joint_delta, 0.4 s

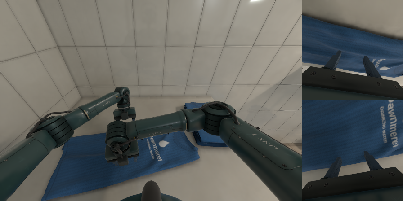R joints 78 -2 -97 97 -109 84 88, 336 106 873, 10 3 -99, 23 -97 -1, 66. L joints 67 17 -69 55 -97 105 -131, 503 131 864, -41 -9 -91, 21 -98 0, 66. Torso joints 403. Base. Head 0 36. Camera 117 0 1347, 81 0 -59, 0 -100 0

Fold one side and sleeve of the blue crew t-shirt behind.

R490501491466491481470500 L486501498503503496501500 B500500500 E501500
